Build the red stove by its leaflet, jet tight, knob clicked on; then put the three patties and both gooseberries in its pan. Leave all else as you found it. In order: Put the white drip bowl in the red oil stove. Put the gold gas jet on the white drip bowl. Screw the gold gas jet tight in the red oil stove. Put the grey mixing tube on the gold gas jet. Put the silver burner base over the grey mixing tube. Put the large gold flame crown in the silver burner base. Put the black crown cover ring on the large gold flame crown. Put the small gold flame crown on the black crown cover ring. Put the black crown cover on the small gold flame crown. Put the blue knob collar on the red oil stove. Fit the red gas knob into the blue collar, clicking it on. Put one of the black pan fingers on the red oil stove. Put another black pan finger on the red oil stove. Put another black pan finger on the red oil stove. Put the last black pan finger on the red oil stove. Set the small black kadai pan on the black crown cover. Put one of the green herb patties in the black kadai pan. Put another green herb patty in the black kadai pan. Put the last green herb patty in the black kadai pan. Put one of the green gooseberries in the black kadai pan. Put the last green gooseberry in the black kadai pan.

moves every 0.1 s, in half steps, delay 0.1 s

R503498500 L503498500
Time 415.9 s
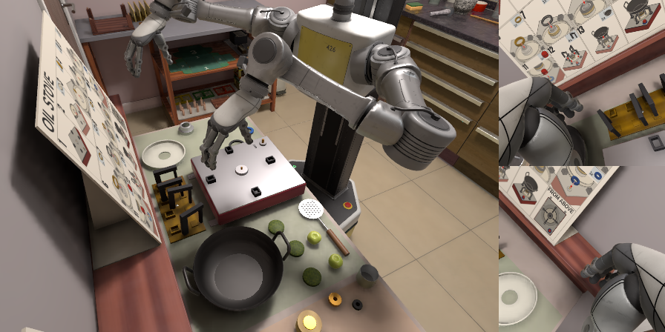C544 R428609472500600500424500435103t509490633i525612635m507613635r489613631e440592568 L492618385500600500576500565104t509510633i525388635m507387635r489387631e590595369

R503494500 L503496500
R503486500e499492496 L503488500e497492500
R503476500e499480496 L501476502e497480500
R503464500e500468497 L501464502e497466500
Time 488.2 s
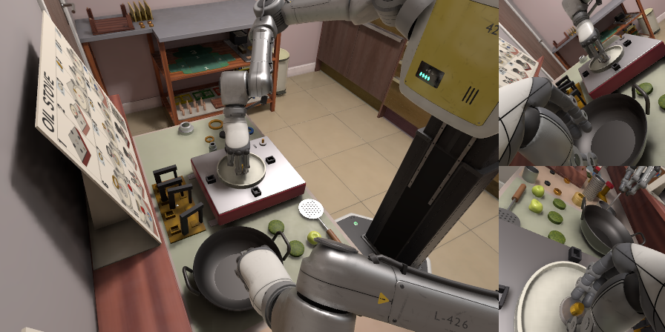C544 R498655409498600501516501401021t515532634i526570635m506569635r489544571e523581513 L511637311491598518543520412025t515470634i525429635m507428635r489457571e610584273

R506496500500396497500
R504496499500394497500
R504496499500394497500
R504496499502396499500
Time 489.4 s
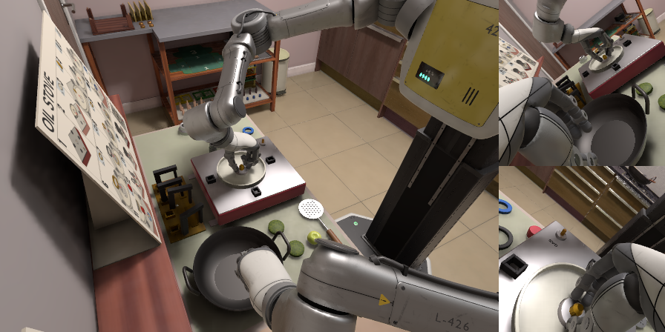C544 R499655409501600499586500551021t515532634i526569635m507569636r489543571e506580471 L511637311491598518543520412025t515470634i525429635m507428635r489457571e610584273

hold
hold
Rt500502500i500498500m500497500
R501498502t501505500i500495500m500494500
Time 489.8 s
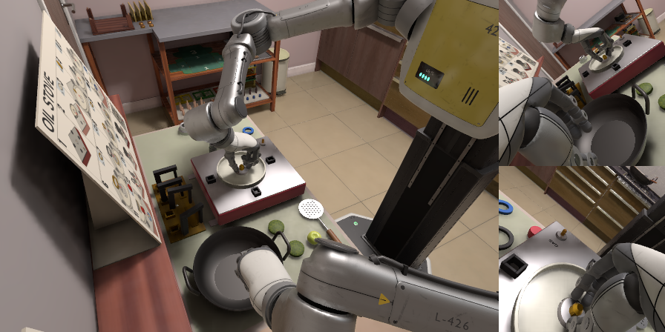C544 R499655409500600500586500551021t515532634i526569635m507569636r489543571e506580470 L511637311491598518543520412025t515470634i525429635m507428635r489457571e610584273

hold
Rt501504500i500495500m500494500
Rt500499500i500495500m500494500
Rt500499500i500495500m500494500
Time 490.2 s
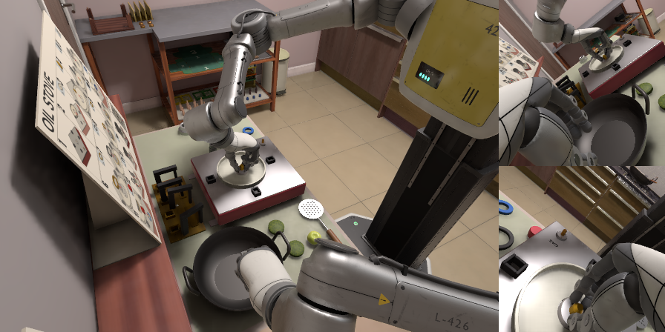C544 R499655409500600500586500551011t516536635i526563636m507562636r489543571e506580470 L511637311491598518543520412025t515470634i525429635m507428635r489457571e610584273

Rt500503499i500499499m499498499
R500498500500504500500t501510497i499497498m499496497r500500498
R500498500500530500500t502516496i498495498m499494496r500500497
R501498502500560500500t501516495i498493497m500492496r500500497e503498529
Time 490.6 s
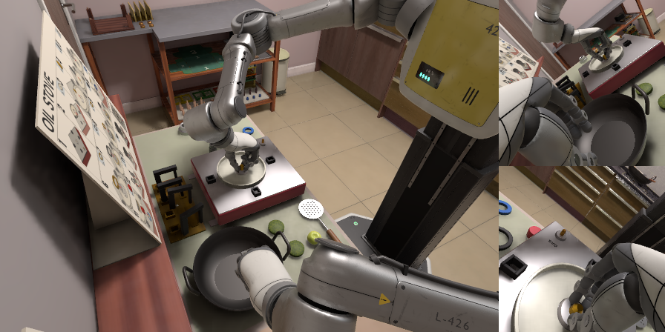C544 R499655409500600500588500548008t516537634i526562635m506560635r489543570e506580470 L511637311491598518543520412025t515470634i525429635m507428635r489457571e610584273

R503498503500584500500t501514496i498491497m500494497r500500497
R504498505498596501500t501514496r500500497
R503498503498602501500t501514495r500500497
R503498503497604500500t501515495r500500497e523496586
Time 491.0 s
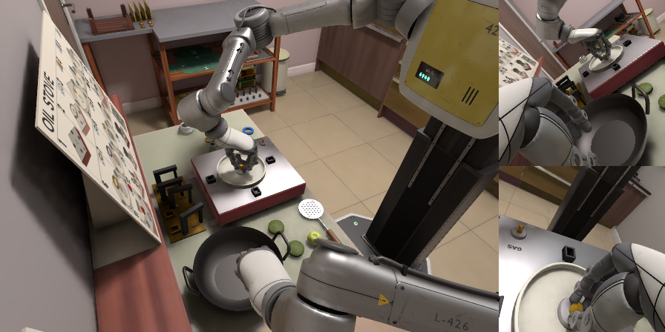C544 R499655408499600500599501488006t516538634i526562635m507559635r489544566e508580481 L511637311491598519543520412025t515470634i525429635m507428635r489457571e610584273

R503498503499604498500t500515495r500501497
R503498503499604498500t500515495r500501497
R503498503498604501500t500515495
R503500503498604501500t500515495r500501498
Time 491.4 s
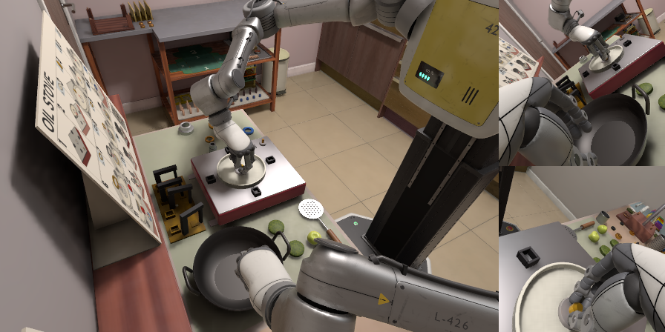C544 R498655409500600501564501423006t516538634i526562635m507559635r489544562e514579499 L511637311491598519543520412025t515470634i525429635m507428635r489457571e610584273

R504500502498602501500t500514495m500495498e542516564
R506498500498600501500t500514495r500501499e554552557
R506498500497600503500t500514495r500502499
R507498499497602503500t500514495
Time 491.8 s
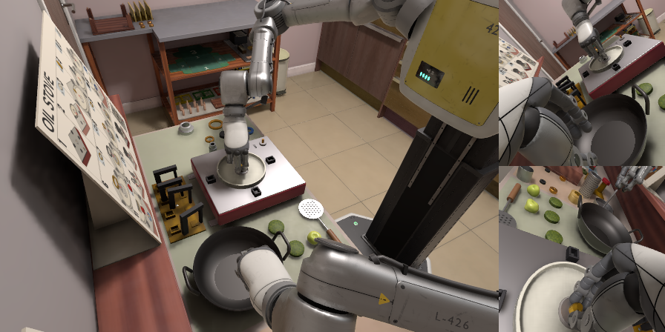C544 R498655409500600502486502401006t516538634i526562635m507559635r489546561e526587516 L511637311491598519543520412025t515470634i525429635m507428635r489457571e610584273

R506498498497602503500t499514495e566622497
R506498498498604501500t499514495
R504498499498606501500t499515495
R503498497500604503500t499515495
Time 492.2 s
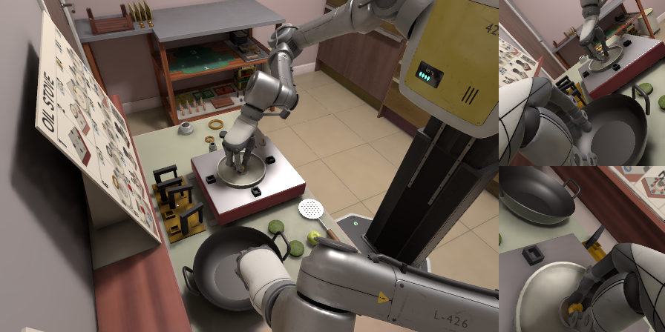C544 R499655409501600500428501430006t516538634i526562635m507559635r489547560e536605514 L511637311491598518543520412025t515470634i525429635m507428635r489457571e610584273

R505498496501594502500t499515495e523584412
R505498496501580502500t499515495e504554418
R503498497501548502500t499515495
R503496497501518502500t499515495
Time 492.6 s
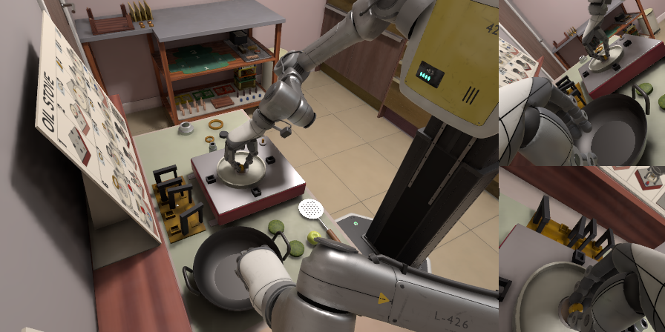C544 R499655409500600500401500486006t516537634i526561635m507559635r489547560e542622500 L511637311491598518543520412025t515470634i525429635m507428635r489457571e610584273

Rt499515495
Rt499515495
R503498500500500500500t499515495
Rt498515495
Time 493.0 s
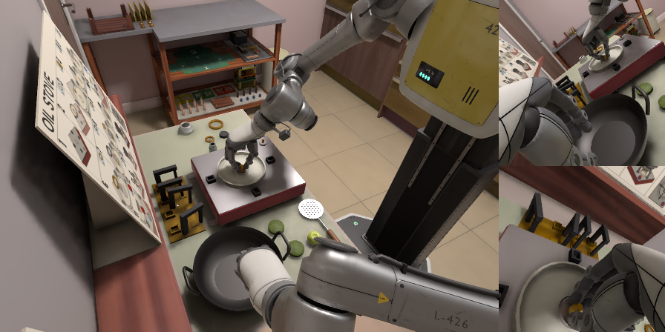C544 R499655409500600500401500490006t516538634i526561635m507559635r489547560e542624497 L511637311491598518543520412025t515470634i525429635m507428635r489457571e610584273

Rt498515495m499496498
Rt498515495
R503498500t498515495
R501498502t498515495
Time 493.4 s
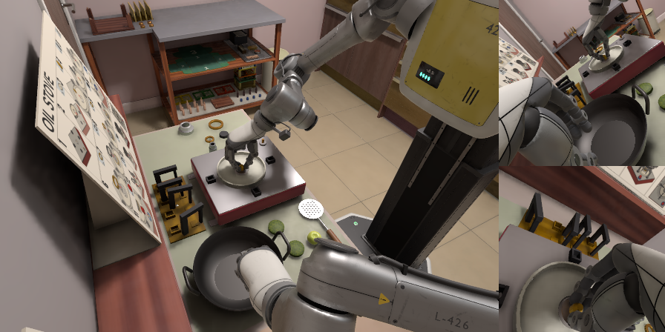C544 R499655409500600500401500490006t516538634i526561635m506559635r489547560e542624497 L511637311491598518543520412025t515470634i525429635m507428635r489457571e610584273

Rt498515495
Rt498515495
Rt497515495
Rt499508498i499496499m500498500
R502498499t500501500i500499500m500499500
Rt500499500i500501500m500501500
R502498499
R502498499500484500500t500500499i500501499m500501499
R502498499500454500500t500499500i500501500m500502500
R503498500500426500500t499496500i500505500m500506500
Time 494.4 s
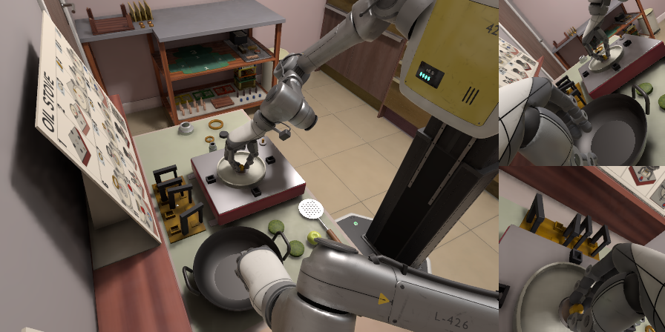C544 R499655409500600500401500486010t516535634i526563635m506560635r489547560e542623498 L511637311491598518543520412025t515470634i525429635m507428635r489457571e610584273

R504498502500408500500t499495500i500506500m500509500r500498505e471414577
R503498503499400498500
R501498502499398498500t500499500m501503500r500499506
R501496502497396500500t500501500r500499506
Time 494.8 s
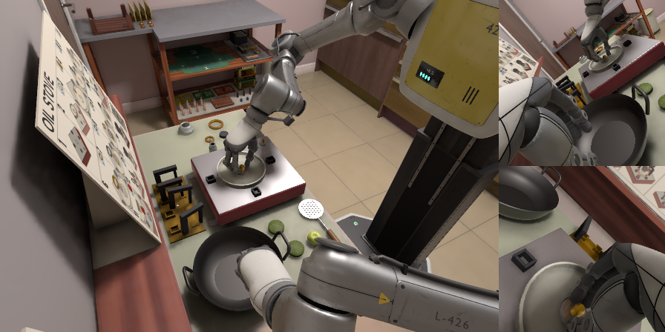C544 R499655409500600502428501430022t515531634i526568635m506569635r489545564e536607512 L511637311491598518543520412025t515470634i525429635m507428635r489457571e610584273

R501496502497396497500r500499505
R500496503497400497500t500501500r500498504
R497496503499404498500m500501501r500499502
R498496501499404498500
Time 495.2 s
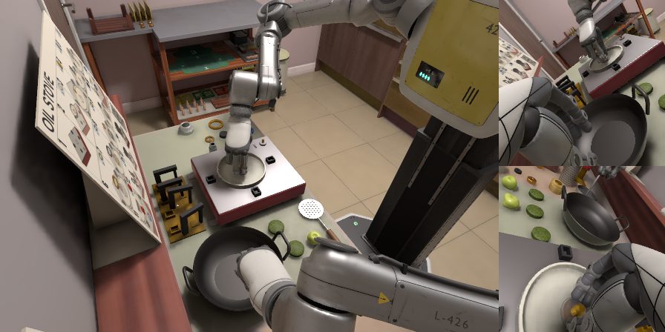C544 R499655409499600501495501400021t515531634i526569635m507568634r489544570e524583515 L511637311491598518543520412025t515470634i525429635m507428635r489457571e610584273

R502496499500400497500
R504496499500396497500i500499500
R504496499500396497500
R504496499500396497500
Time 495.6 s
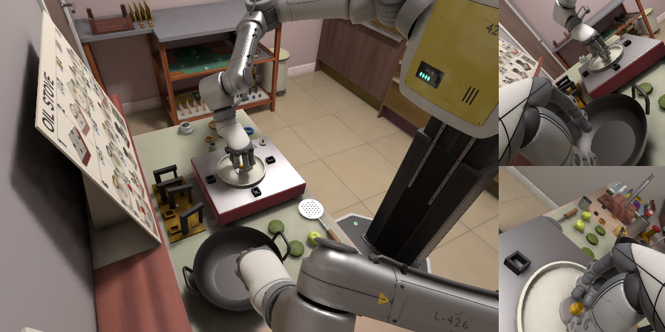C544 R498655409498600500562501421021t515532634i526570635m507569635r489543571e515576503 L511637311491598518543520412025t515470634i525429635m507428635r489457571e610584273

R504496499503394497500
R504496499503394500500
R503496497503396500500
R503498500503400500500e482498411
